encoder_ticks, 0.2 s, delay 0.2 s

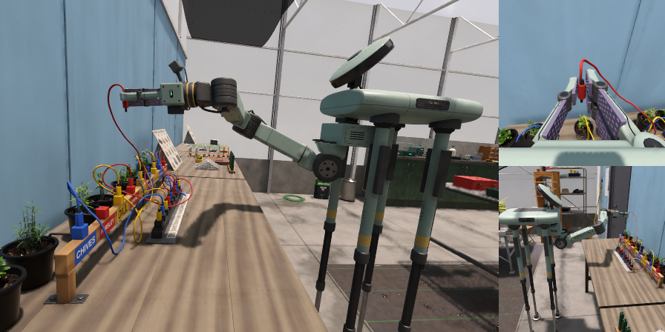R joints 16 112 -79 90 -150 86 80, 899 257 1219, 99 -10 -11, -10 -99 0, 12. Torso joints 613. Base. Camera 666 971 1174, -13 -98 -16, -99 12 8
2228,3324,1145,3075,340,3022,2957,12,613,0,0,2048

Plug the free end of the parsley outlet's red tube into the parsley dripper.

2056,3279,952,2966,249,3075,3110,0,613,0,0,2048
